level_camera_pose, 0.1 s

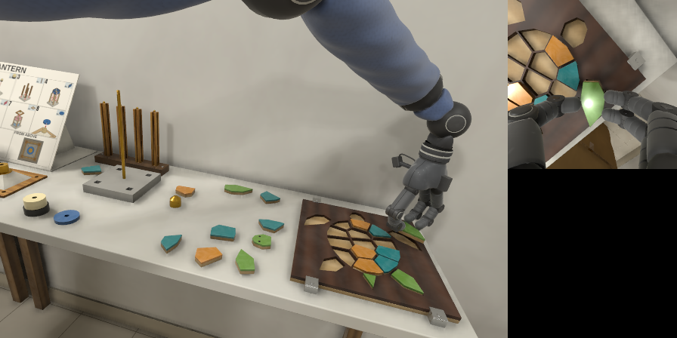R 411 361 588, -1 100 0, 88 1 48, 33, tips 0 -29 158, 15 27 160, -15 26 160. Base. Camera 409, 5 39 92, 99 -11 0
R603590397499600500588501548033t500500500i500500500m500500500 B500500500

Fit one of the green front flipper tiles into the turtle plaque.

R604593397500600500588500547018t500503498i500497499m500499500
